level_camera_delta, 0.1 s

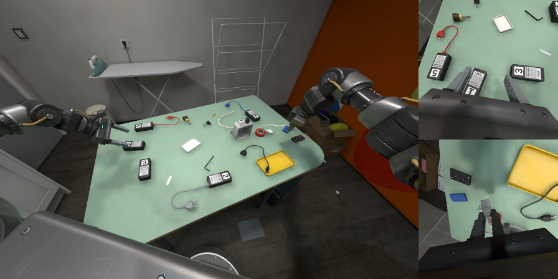R 410 461 533, 3 95 31, -59 27 -76, 14. L -406 480 480, 60 73 31, 24 20 -95, 74. Base. Head 14 46. Camera 612, 0 72 70, 100 0 0

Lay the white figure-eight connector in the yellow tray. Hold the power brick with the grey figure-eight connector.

R496525477490516506493 L500500501 E499500
